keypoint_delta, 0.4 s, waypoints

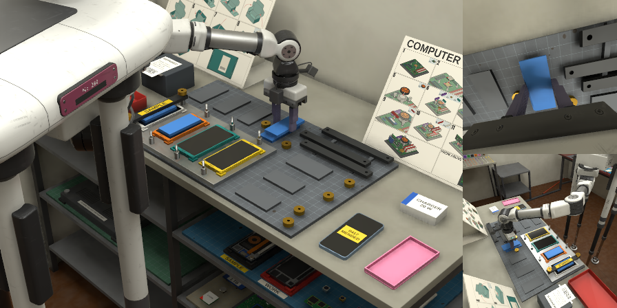R 126 1041 1767, 1 100 0, 71 -1 -71, 45. Base. Camera 1929, -1 54 84, 100 2 0

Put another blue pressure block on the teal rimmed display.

R475449491502500497495500503 B500500500
